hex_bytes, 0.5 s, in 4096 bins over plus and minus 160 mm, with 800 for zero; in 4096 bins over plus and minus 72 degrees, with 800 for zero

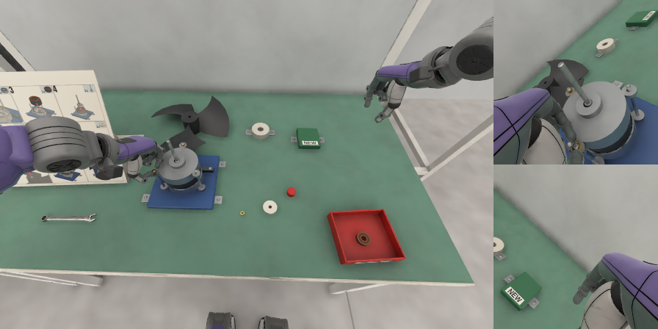R 304 334 394, 0 100 0, -15 0 99, 22, tips 15 21 124, 15 73 126, 7 43 74, -10 40 66. L -235 447 288, 3 100 -7, -34 -6 -94, 6, tips 18 -32 106, 18 -62 108, 6 -43 74, -10 -40 66. Base. Head 4 55. Camera 537, 0 82 57, 100 0 0

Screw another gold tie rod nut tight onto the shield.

800800800800800800C3F8008008008008008008008008008008008008008237FF84A850230F0C800800800800800800800800800800800800800800800800800
